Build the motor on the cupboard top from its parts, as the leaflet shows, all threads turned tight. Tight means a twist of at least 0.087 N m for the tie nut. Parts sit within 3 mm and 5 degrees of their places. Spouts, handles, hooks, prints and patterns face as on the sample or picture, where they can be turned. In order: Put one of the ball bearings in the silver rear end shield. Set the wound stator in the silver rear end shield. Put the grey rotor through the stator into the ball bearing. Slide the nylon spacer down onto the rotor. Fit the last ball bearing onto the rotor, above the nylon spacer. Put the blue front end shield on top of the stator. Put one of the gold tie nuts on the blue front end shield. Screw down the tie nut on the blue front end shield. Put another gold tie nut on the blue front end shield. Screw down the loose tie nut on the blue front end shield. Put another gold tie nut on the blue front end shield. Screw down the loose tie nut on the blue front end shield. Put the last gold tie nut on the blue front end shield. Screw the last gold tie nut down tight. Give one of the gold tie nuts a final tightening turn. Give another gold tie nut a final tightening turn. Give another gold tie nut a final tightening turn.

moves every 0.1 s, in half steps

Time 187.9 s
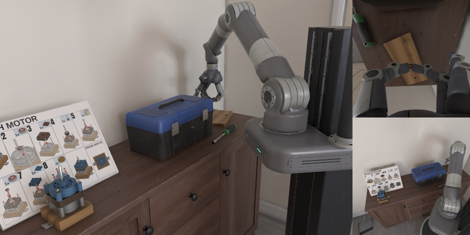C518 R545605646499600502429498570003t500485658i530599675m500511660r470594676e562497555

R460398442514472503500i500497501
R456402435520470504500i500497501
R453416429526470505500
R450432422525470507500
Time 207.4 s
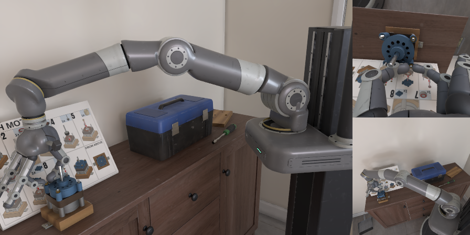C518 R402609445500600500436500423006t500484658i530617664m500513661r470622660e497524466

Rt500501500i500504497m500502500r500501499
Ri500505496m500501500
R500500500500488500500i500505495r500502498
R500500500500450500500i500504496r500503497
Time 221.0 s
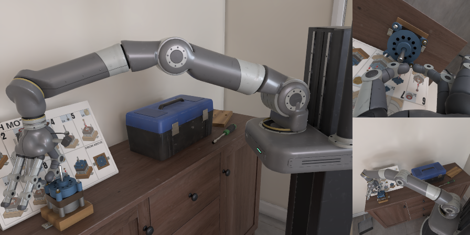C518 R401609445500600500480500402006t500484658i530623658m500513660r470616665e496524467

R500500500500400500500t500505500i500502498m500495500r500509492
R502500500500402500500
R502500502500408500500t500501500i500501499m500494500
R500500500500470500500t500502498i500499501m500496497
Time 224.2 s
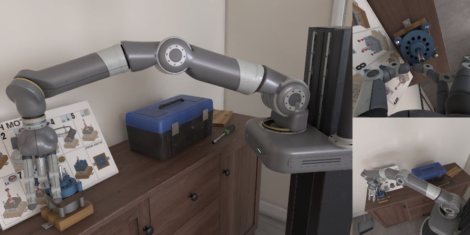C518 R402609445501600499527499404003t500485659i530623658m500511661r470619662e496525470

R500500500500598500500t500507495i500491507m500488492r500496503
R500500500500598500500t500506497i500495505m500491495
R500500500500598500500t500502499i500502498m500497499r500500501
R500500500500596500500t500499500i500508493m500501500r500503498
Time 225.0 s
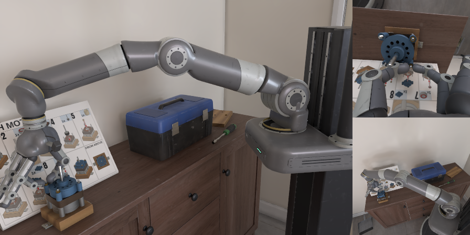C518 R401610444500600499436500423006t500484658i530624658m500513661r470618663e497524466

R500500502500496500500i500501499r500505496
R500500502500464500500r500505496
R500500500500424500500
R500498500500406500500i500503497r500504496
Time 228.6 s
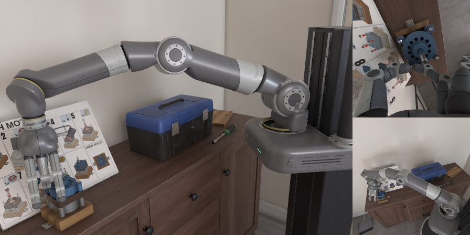C518 R402609445500600500538500407002t500486659i530622659m500512661r470622660e496525470

R500502498500590500500t500507495i500494505m500488492r500495504
R498500500500598500500t500507495i500492506r500492507
R498500500500600500500t500504497i500499501m500494496r500497503
R500500500500600500500t500501500i500506495m500499500r500503497
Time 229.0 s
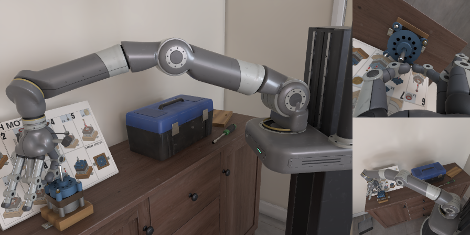C518 R401610444500600500463500407003t500486658i530613667m500511660r470616665e496525468

R500500500500572500500t500499500i500509493m500502500r500506495
R500500500500496500500t500498500r500505496
R500500500500430500500t500498500m500502500
R500500502500404500500
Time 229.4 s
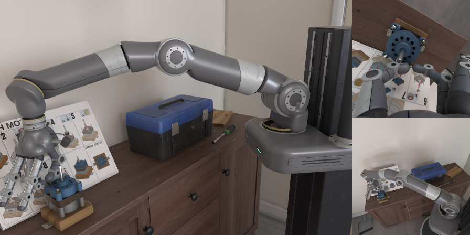C518 R401610444500600500477500403006t500484659i530620661m500513661r470622660e496525467

R500500502500400500500t500503499i500505495m500497499r500503497
R502500500500402500500t500506499m500494499
R502500500500404500500
R500500500500456500500t500501499m500497499
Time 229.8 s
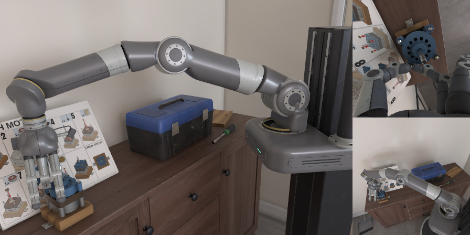C518 R402609445500600500546500411003t500486659i530620661m500512661r470621660e496525470

R500502500500536500500t500504496i500502498m500493495r500501499
R498502500500584500500t500506495i500498502m500489493r500496503
R498500500500598500500t500507495i500494504m500488493r500493506
R500500500500600500500t500505497i500497502m500492496r500497502
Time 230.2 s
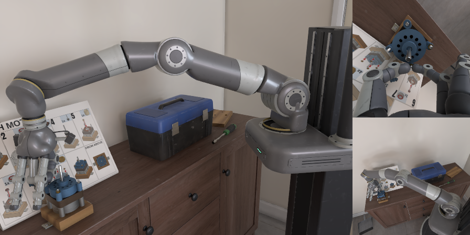C518 R402610444500600500485500401003t500486658i530615665m500511660r470615666e496525468

R500500500500598500500t500501499i500502498m500498499r500504496
R500500500500590500500t500499500i500505496m500501500r500507495
R500500500500556500500t500498500i500504497m500502500r500502498
Rr500500501
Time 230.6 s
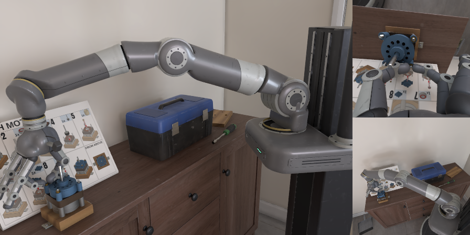C518 R401610444500600500437500423005t500484658i530619662m500513660r470618662e496524466

Rt500499500i500502499m500502500r500500501
Ri500503498m500501500r500505496
R500498500500494500500i500504497r500505496
R500500500500464500500r500505496
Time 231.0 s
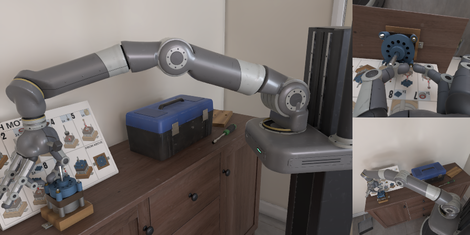C518 R401610444500600500442500419007t500484658i530623659m500514660r470622660e496524466

R500500500500434500500i500502498
R500500502500422500500r500502498
R500500500500418500500
R502500500500418500500i500501499
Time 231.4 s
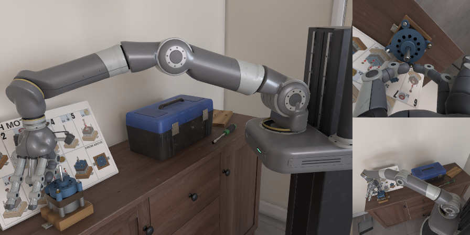C518 R401610444500600500499500400007t500484658i530624657m500514660r470622659e496525468

R502498500500418500500r500503497
R500498502500418500500
R500500500500426500500
R500500500500456500500
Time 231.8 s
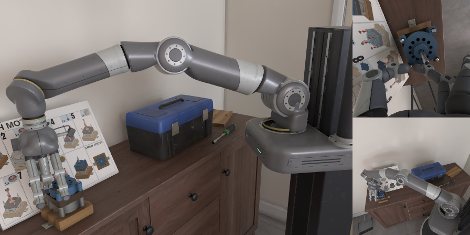C518 R402610444501600500554500416007t500484658i530625657m500514660r470622659e495525470

R500500500500486500500
R500500500500498500500
R500500500t500504500m500495500r500503498
Rt500505500
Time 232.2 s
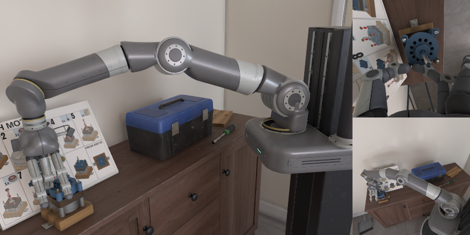C518 R402610445501600500556500417003t500485658i530625657m500512661r470623658e495525470

Rt500505500m500494500
Rt500503497i500499501m500494496r500500499
Rt500510492i500494505m500483488r500495505
Rt500516488i500493506m500474480r500493506
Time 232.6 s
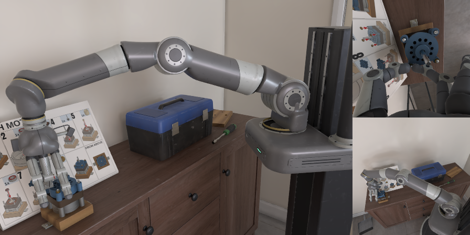C518 R402610445501600500556500417002t500486659i530621660m500511661r470623659e495525470

R500500500500506500500t500519487i500492506m500471478r500492506
R500500500500532500500t500520486i500492506m500470477r500490508
R500500500500560500500i500492506r500495504
R500500500500572500500i500492505r500497502
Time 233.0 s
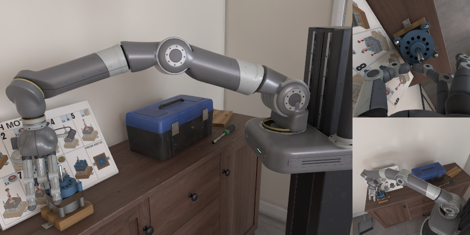C518 R402610445500600500527500404002t500486659i530612667m500511661r470610669e496525469

R500500500500576500500i500492505
R500500500500576500500i500492505
R500500500500568500500t500515490i500495503m500476484r500499500
R500500500500542500500t500505497i500501499m500491495r500501500
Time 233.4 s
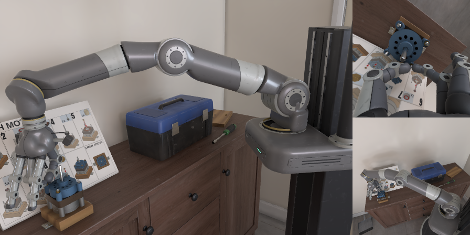C518 R401610444500600500475500403002t500486659i530604672m500511661r470608670e496525468

Rt500499500i500505497m500501500
Rt500498500m500502500
Rt500496500m500504500
Rt500495500m500505500
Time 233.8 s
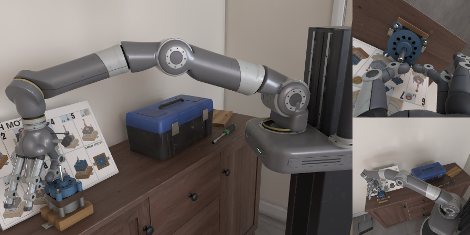C518 R401610445500600500472500404007t500483659i530609669m500514661r470609669e496525467

Rt500497500i500506496r500505496
Rt500499499i500511492r500510492
Ri500512491m500500499r500512491
Ri500509493r500510492
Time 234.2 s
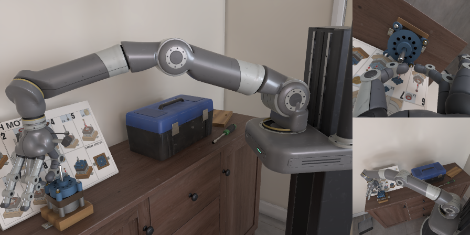C518 R401610445500600500473500404011t500482658i530620661m500516660r470620661e496525467

Ri500506495r500506495
hold
Ri500502498r500504496
R500496500t500497500m500503500
R502482502i500501499
